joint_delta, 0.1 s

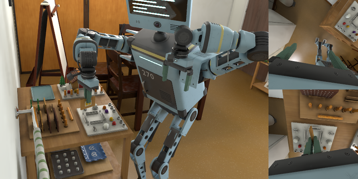R joints 129 12 -98 78 104 -88 66, 541 -31 129, 0 -1 -100, -2 -100 1, 6. L joints 23 126 35 126 -44 89 -132, 316 295 290, 0 0 -100, 0 -100 0, 110. Torso joints 417. Base. Camera 1170 905 740, -64 -64 -43, -73 68 8

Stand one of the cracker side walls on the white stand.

R475457486504486534684501 L500500500500501500500500 B500500500
